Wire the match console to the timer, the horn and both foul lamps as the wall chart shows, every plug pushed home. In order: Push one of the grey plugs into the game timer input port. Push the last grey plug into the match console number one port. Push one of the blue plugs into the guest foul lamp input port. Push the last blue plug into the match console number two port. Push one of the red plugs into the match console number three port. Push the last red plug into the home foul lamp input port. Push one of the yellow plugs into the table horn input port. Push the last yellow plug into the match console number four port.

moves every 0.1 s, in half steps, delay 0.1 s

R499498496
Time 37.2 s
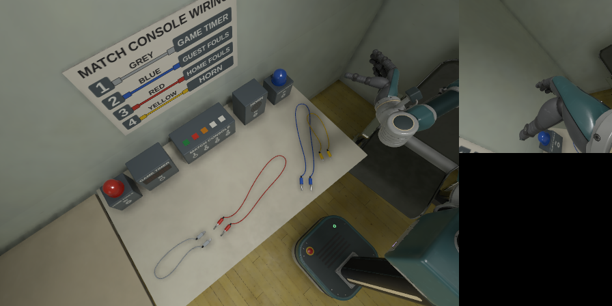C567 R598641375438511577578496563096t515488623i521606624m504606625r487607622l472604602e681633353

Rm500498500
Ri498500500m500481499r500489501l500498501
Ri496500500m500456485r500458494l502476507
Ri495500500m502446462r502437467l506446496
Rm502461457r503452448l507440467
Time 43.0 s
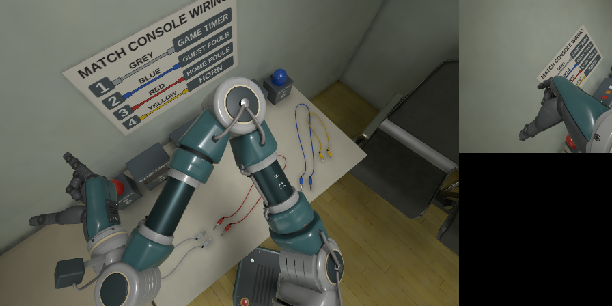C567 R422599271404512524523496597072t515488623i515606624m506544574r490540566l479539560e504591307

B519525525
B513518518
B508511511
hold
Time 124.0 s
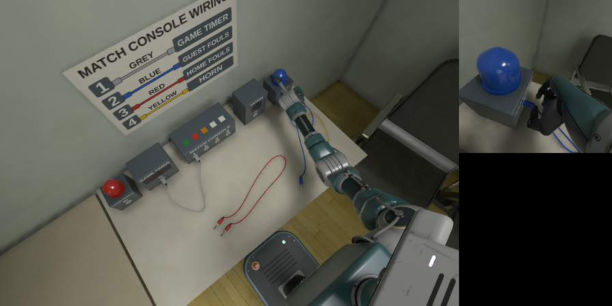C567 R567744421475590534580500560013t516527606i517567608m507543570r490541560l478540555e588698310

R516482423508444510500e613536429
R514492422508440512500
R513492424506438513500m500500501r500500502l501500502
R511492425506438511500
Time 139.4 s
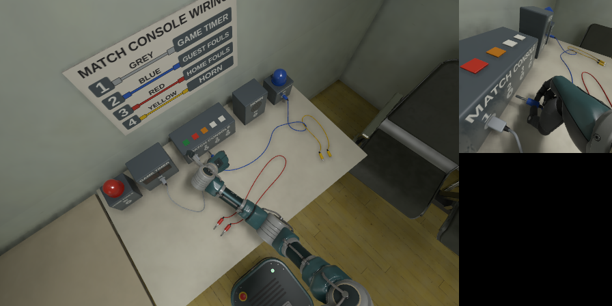C567 R478753347474591532577500564003t519533607i518558608m507544565r490542558l478541552e536730266

R499498498
hold
hold
hold
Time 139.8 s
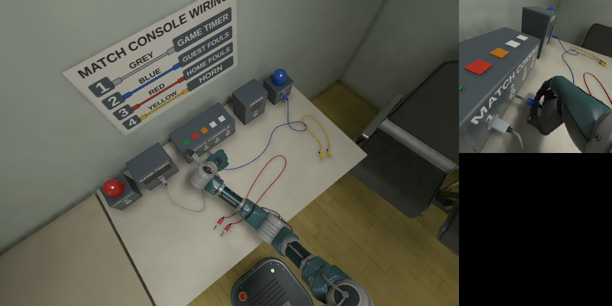C567 R478752347474591532577500564004t519533607i519558608m507545566r490542559l479541553e536730266

hold
R498498501
R495498504
R494498506
R494498506
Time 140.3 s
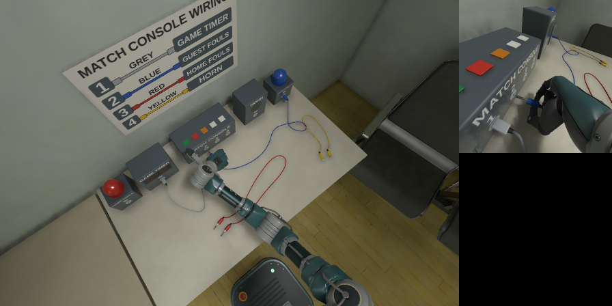C567 R477752348474591532577500564004t519533607i519558608m507545566r490542559l479541553e535729266

R494498506
R494498506
hold
R498498501
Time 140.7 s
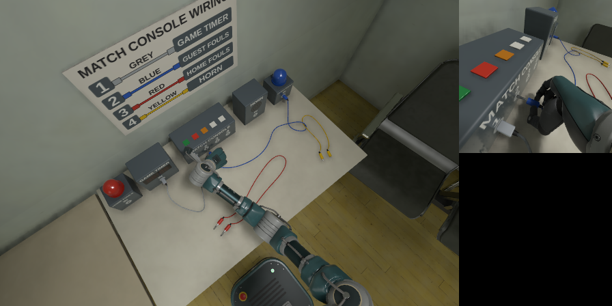C567 R476753349474591532577500564004t519533607i519558608m507545566r490542559l479541553e534727267

hold
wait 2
R496498501t500506497i501495498
R492498507t500508496i501493497m500500499r500500499
R489498512t500509496i501492497m500500498r500500498l500501499
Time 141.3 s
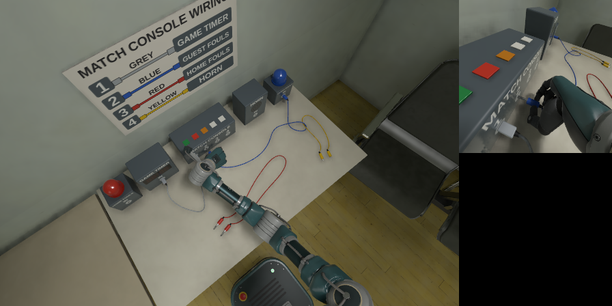C567 R475753350474591532577500564003t519533607i519558608m507545566r490542559l479541553e533727267

R487498513l500501498
R485498513t501509496i501491496m500500498r499501498
R484498516t502511495i502490495
R484498516t502513494i502489494
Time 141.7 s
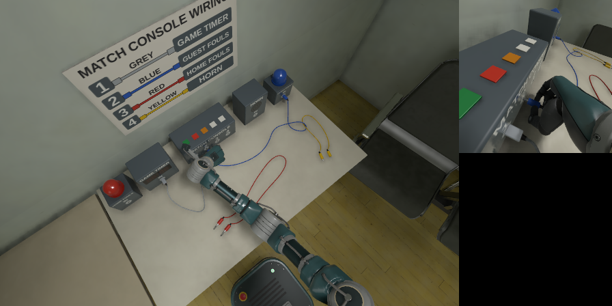C567 R473752353474591532577500564002t517534606i518558608m507545564r490543557l478542551e531723269

R484498516t503514493i503487493
R485498518t504515492i503485491
R488500515t505517491i504484490
R491498509
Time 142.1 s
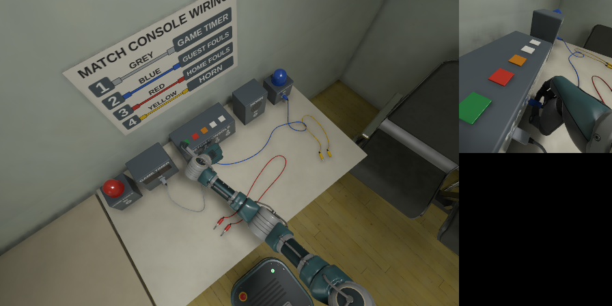C567 R471752355474591532577500563002t516534605i518558608m507545563r489543556l478542551e528719270

hold
Rr500500499
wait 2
R501498497t503508497i502491496
R506498492t500499500i500499500
